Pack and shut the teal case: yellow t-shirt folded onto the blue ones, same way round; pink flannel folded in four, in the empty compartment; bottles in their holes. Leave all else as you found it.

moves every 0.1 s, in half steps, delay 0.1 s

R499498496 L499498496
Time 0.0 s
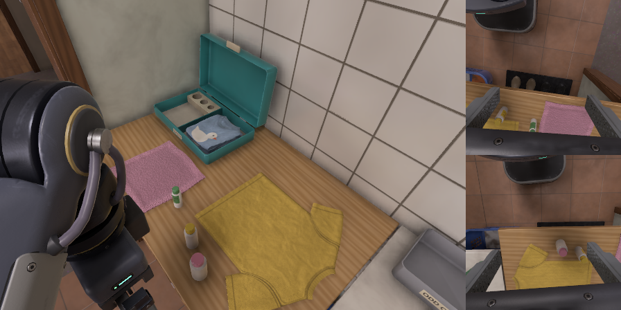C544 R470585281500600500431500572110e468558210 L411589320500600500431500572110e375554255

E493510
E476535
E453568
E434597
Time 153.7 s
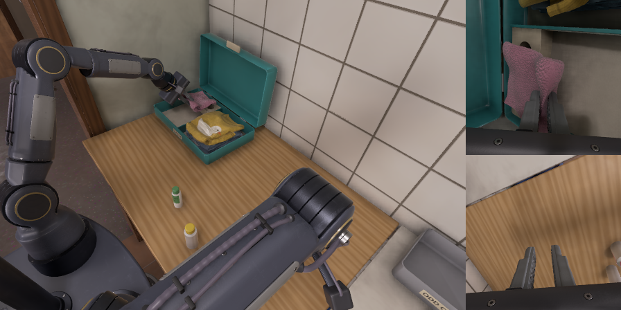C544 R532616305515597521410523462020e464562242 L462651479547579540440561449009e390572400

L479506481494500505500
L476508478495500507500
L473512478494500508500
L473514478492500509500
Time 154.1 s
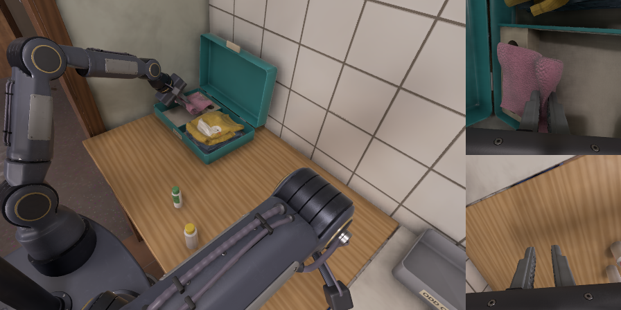C544 R532616305516597521410523462020e464562242 L456653474542583536436555447009e388571398

L473516478491498511500
L476518478491498511500
L479520481492500509500
L481520484492500509500
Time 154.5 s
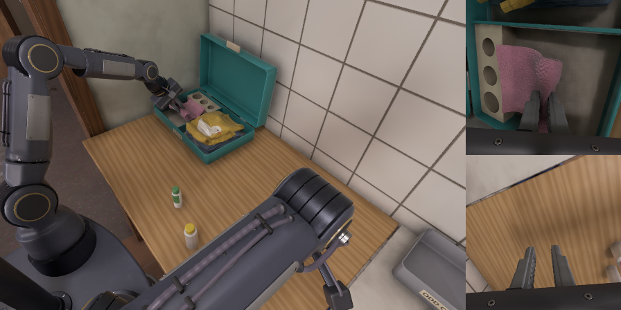C544 R532616305516597521410523462020e464562242 L452657471536588531433548443009e388570397

L484518487492500507500
L488516489494500505500
L492508494
L496502495
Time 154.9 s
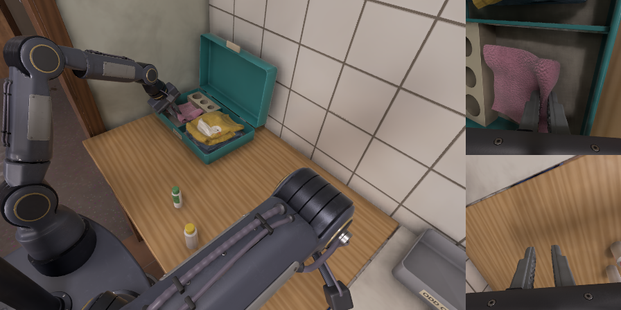C544 R532616305516597521410523462020e464562242 L449661468533590527431543442009e389570397

hold
hold
L502502496
L503502492
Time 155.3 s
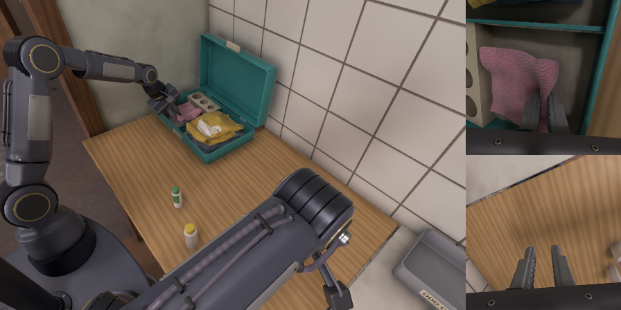C544 R532616305516597521410523462020e464562242 L449661468533590527431543441009e389570397

L505502490
L503500492
hold
L500500497498500501500
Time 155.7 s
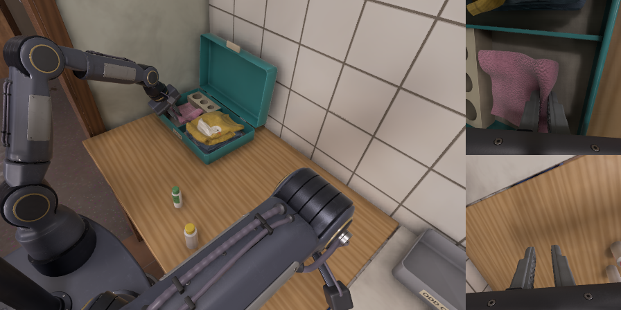C544 R532616305516597521410523462020e464562242 L450661467533590528431543442009e389570396

hold
hold
L499502498500500500513
hold
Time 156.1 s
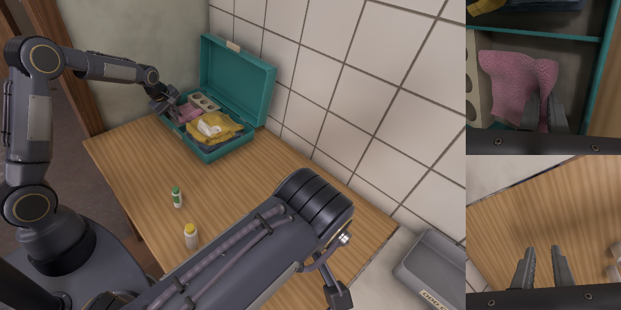C544 R532616305516597521410523462020e464562242 L450661466533590528431543441009e389570396

L499500498
hold
hold
hold
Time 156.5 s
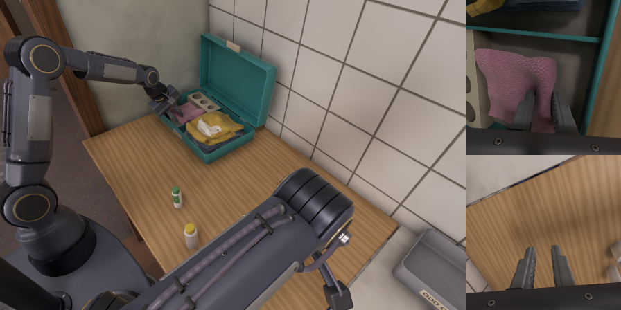C544 R532616305516597521410523462020e464562242 L450661466532591527431542441022e389570396

hold
L496496498498500504500
L493494495494500508500
L492492494491500511500
L491490492489500512500
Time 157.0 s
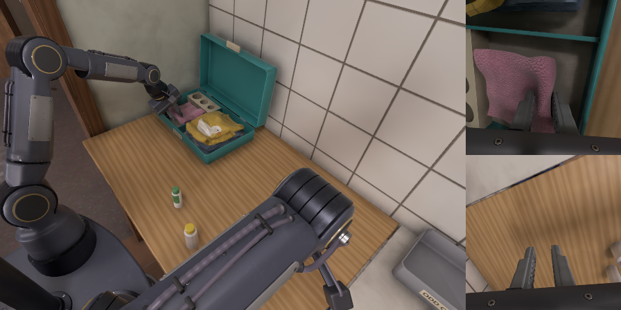C544 R532616305516597521410523462020e464562242 L449660466528593523429536440022e391570396

L488486489489500512500
L485480489491500513500
L485472489491500511500
L485468486494500508500
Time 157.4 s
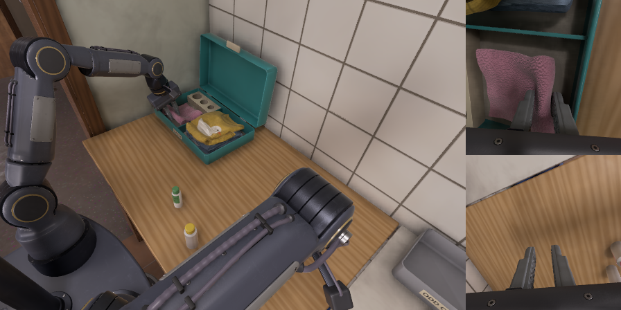C544 R532616305516597521410523462020e464562242 L446656463518597515426524437022e392570396

L483462486497500505500
L481458484497502505500
L482460479497504505500
L482462473497508505500
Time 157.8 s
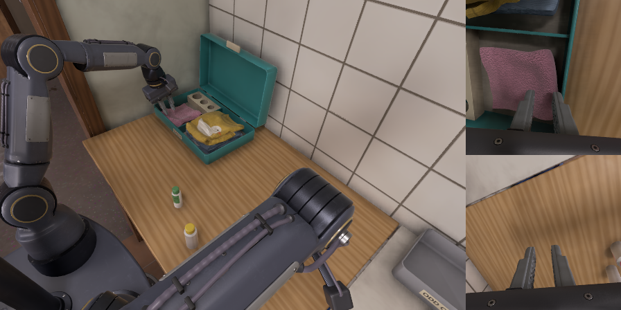C544 R532616305516597521410523462020e464562242 L443648460515598513424520438022e390567392

L482464470497508505500
L484464469497508505500
L484466466498508504500
L487472466498506504500
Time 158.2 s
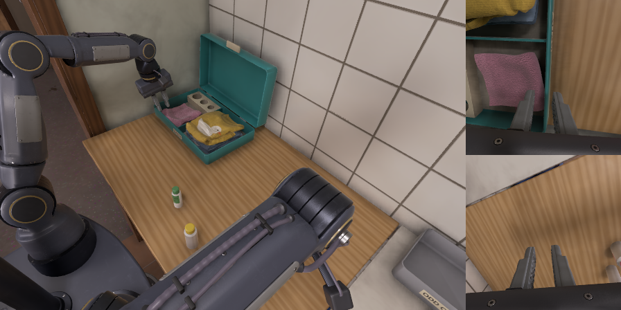C544 R532616305515597521410523462020e464562242 L440641454512599511420516442022e385564388

L489474469498506504500
L490478477500504503500
L493488485
hold
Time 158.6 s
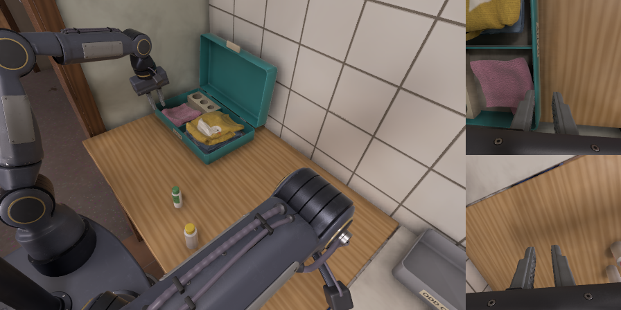C544 R532616305515597521410523462020e464562242 L438636448510599510418514445022e382562384

hold
hold
hold
L499500517501498504506
L500502537504496510500
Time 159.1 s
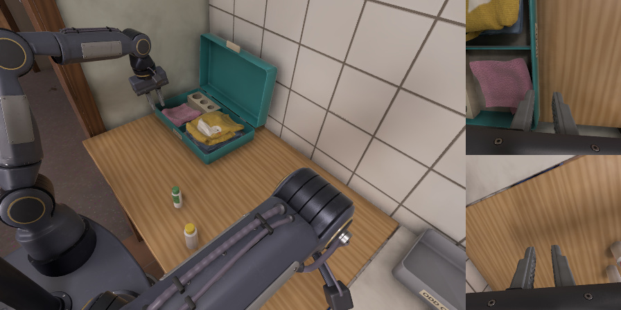C544 R532616305516597521410523462020e464562242 L438636449510599510418514445022e383562385

L502506551505494512500
L504510557506492513500
L501514560509492516500
L503518561509492516500
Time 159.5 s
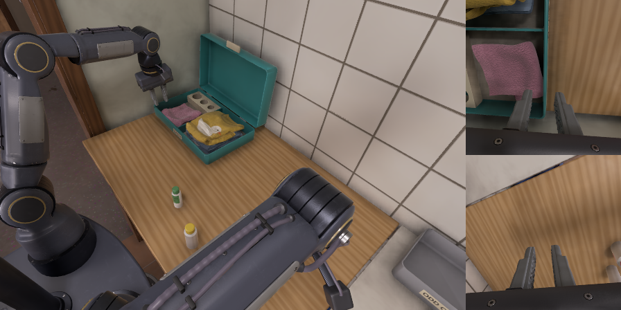C544 R532616305516597521410523462020e464562242 L439638460499599514420508441028e394568392

L504524557506494513500
L504530557506494510500
L503536550505496509500
L504538541504496507500
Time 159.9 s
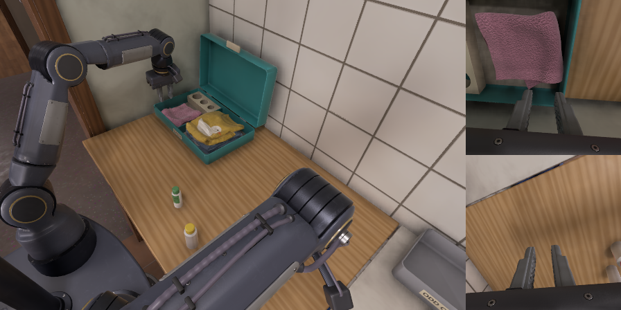C544 R533616305516597521411523462020e464562242 L440646475488598518422502437028e404577400

L505536533504498507500
L504532526502498506500
L500518513
hold
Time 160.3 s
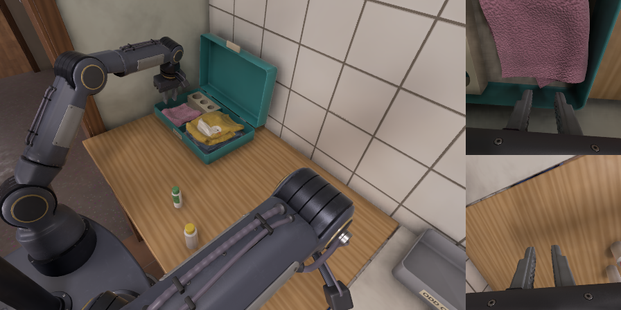C544 R533617305516597521410523462020e464562242 L441652480483597519423500436028e409583404

hold
L499498498
L500500500501500502494
L498506501
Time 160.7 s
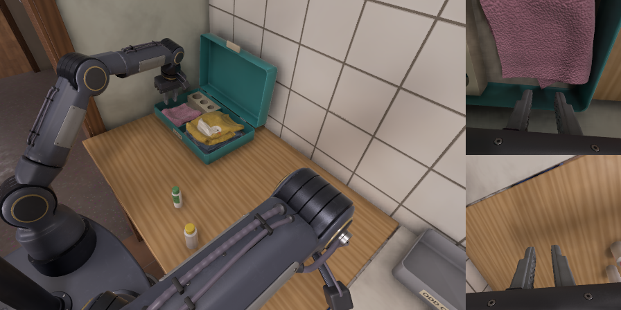C544 R532616305516597521410523462020e464562242 L441652480483597519423500436028e409583404

L497512503498500501500
L494518502496500501500
L495522504494500502500
L495524504494500502500
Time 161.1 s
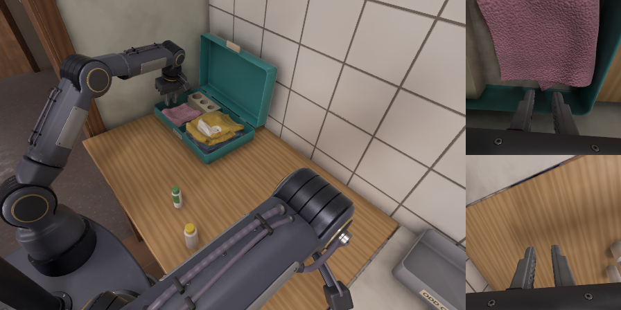C544 R532616305516597521410523462020e464562242 L440656481482597518423498436022e410586406

L497526500
L497524500498500501500
L497524500
L497522500
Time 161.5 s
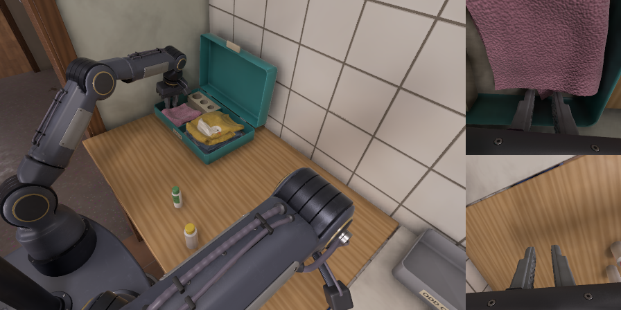C544 R532616305516597521410523462020e464562242 L440661482480597515424495436022e411589408

L497514500
L499508498
hold
hold
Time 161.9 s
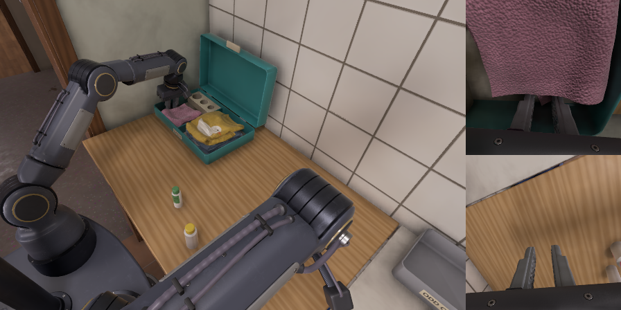C544 R532617305515597521410523462020e464562242 L440663482481597516424495436022e411589408

L497504500500500500497
hold
hold
hold
L497504497498500501497
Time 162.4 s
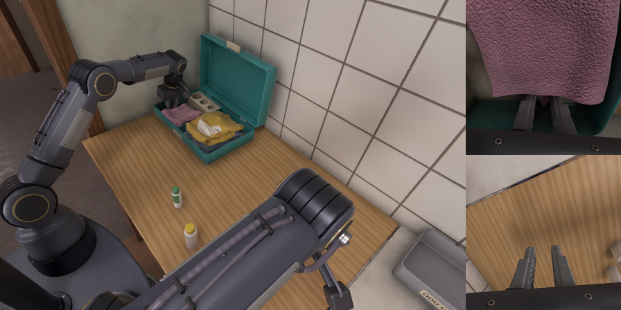C544 R533617305515597521410523462020e464562242 L440663482481597516424495436019e411589408

hold
L499504498500500500497
hold
L496502498500500500497
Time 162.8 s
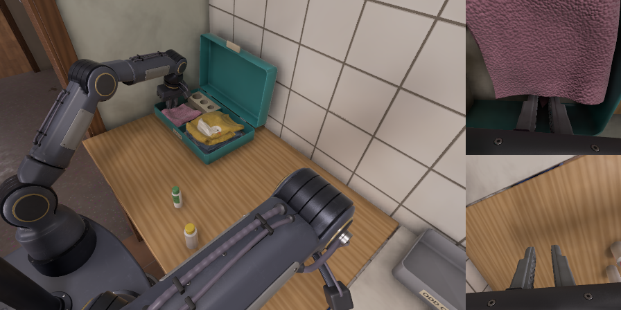C544 R532616305516597521410523462020e464562242 L440663482481597516424495436013e411589408

hold
L499504498498500501497
hold
L499502498500500500497
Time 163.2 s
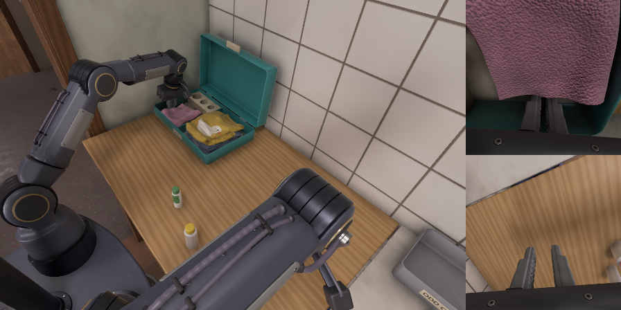C544 R532616305515597521410523462020e464562242 L440663482480597515424494436006e412590408

hold
L499504498
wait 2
L501500502
L504496505
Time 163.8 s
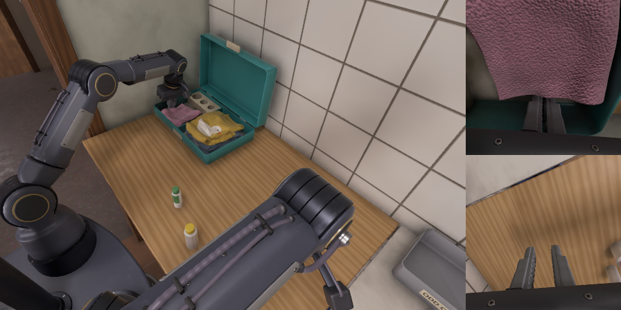C544 R532616305516597521410523462020e464562242 L440663482480597515424495436003e412590408

L507496508
L509498511
L512498511
L515498514
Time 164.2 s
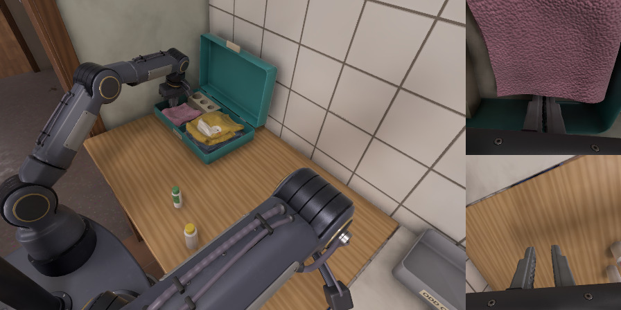C544 R532616305516597521410523462020e464562242 L442663484480597515424494436003e413593410

L516498515
L516500515
L517500514
L516498513
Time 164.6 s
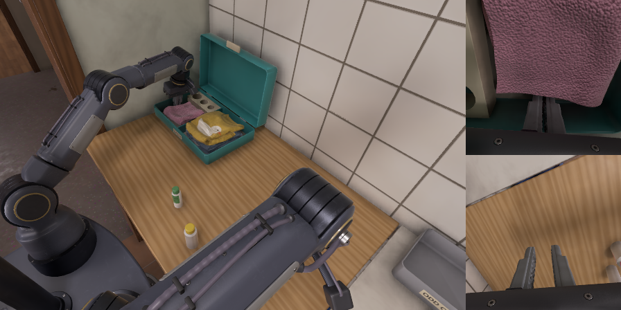C544 R532616305516597521410523462020e464562242 L446663488480597515424494436003e417601412

L515498511
L512500508
L507500505
hold
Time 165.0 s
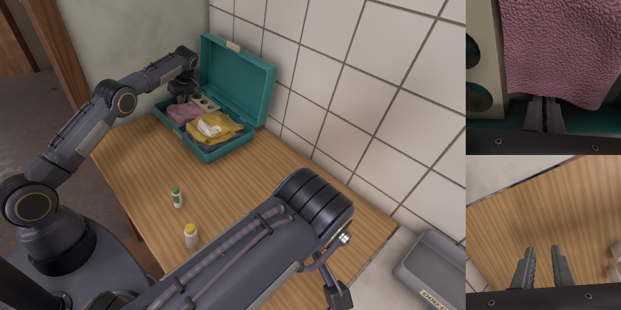C544 R532616305516597521410523462020e464562242 L449663490480597515424494436003e419608414

hold
hold
L501498502502500496500
L505500503505500493500
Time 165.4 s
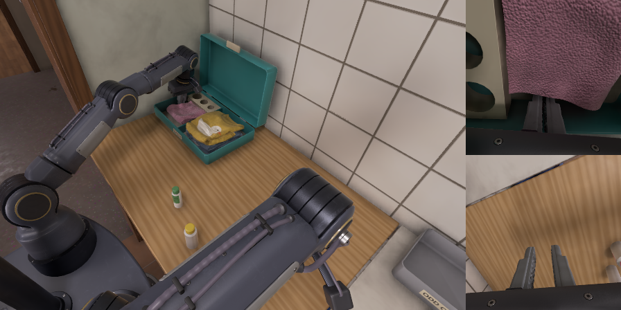C544 R532616305515597521410523462020e464562242 L449663490481597516423496436003e419608414

L507500505508500491500
L507498505509500489500
L507498505508500491500
L504498505506500492500
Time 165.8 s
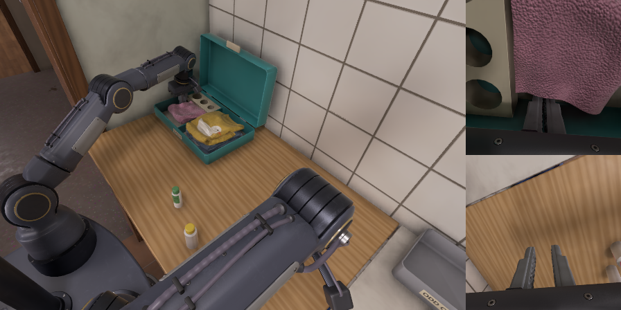C544 R532616305516597521410523462020e464562242 L451663491488597521423504436003e417601413

L503500503
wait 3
L499498498500500500511
hold
hold
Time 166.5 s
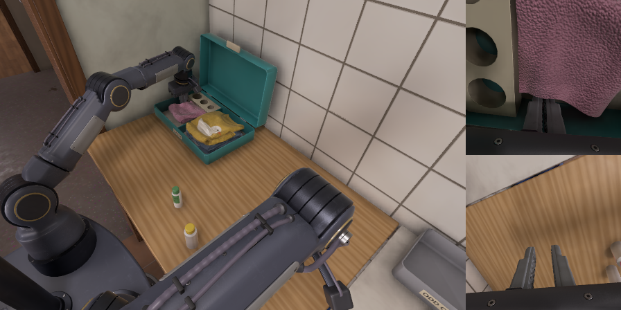C544 R532616305516597521410523462020e464562242 L452663492489597522423506436003e416600412

hold
hold
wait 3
L497492500502500499500
L497486500503500497500
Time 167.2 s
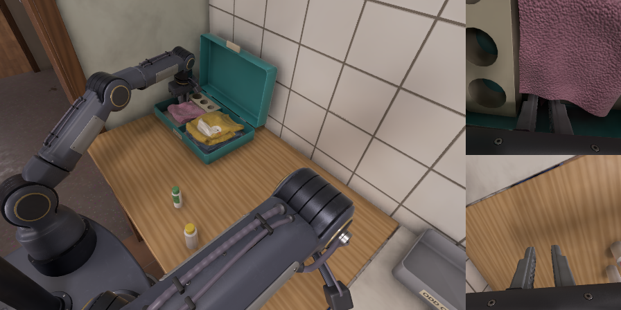C544 R532616305515597521410523462020e464562242 L452663492490597522423507436014e416600412

L497478500505500496500
L499476498
L499470498505500496500
L497470497503500495500
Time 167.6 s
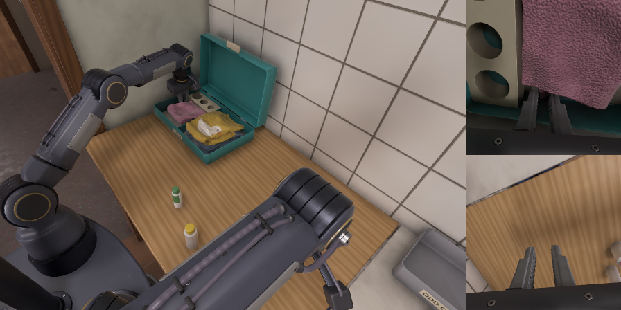C544 R532616305516597521410523462020e464562242 L451658492492597525424510436014e415596411

L496464495503502495500
L496464493502504496500
L497462484500504494500
L498464473499506496500
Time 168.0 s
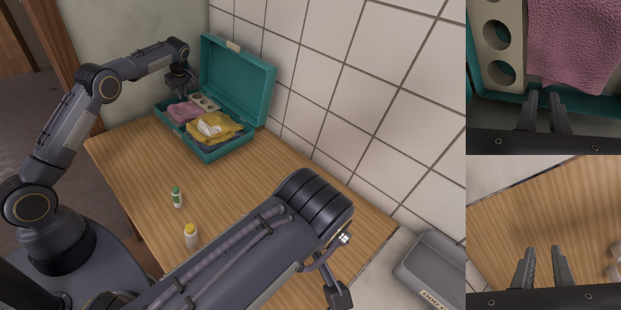C544 R532616305515597521410523462020e464562242 L451651491496596527423514438014e411590408

L498464464499508496500
L500464460499508496500
L500466457497508497500
L502468456497506497500e475466477
